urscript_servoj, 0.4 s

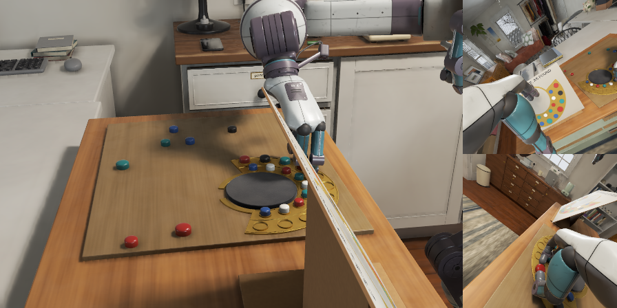R joints 121 30 -80 110 98 -62 -17, 616 115 17, 0 0 -100, -8 100 0, 9, tips 24 36 133, 27 75 135, 9 56 80. L joints 42 87 45 115 93 -103 24, 507 527 322, 0 0 -100, -100 0 0, 119, tips 21 14 152, 30 -130 154, 6 -130 154. Torso joints 267. Base. Camera 858 1009 479, -11 -90 -43, -99 13 -2
servoj([2.1154, 0.5277, -1.4046, 1.9211, 1.7162, -1.0853, -0.3015]) # right
rq_move(237) # right
set_thumb([0.024, 0.036, 0.133]) # right
set_index([0.027, 0.075, 0.135]) # right
set_middle([0.009, 0.056, 0.080]) # right
servoj([0.7290, 1.5218, 0.7875, 2.0138, 1.6318, -1.7945, 0.4193]) # left
rq_move(0) # left
set_thumb([0.021, 0.014, 0.152]) # left
set_index([0.030, -0.130, 0.154]) # left
set_middle([0.006, -0.130, 0.154]) # left
set_torso([0.267])
set_base([0.000, 0.000, 0.0000])

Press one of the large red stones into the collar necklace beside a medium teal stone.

servoj([2.1106, 0.5306, -1.4022, 1.9255, 1.7116, -1.0860, -0.3005]) # right
rq_move(255) # right
set_thumb([0.026, 0.050, 0.128]) # right
set_index([0.030, 0.061, 0.129]) # right
set_middle([0.009, 0.056, 0.079]) # right
servoj([0.7283, 1.5235, 0.7865, 2.0125, 1.6322, -1.7927, 0.4190]) # left
set_base([0.000, 0.000, 0.0003])
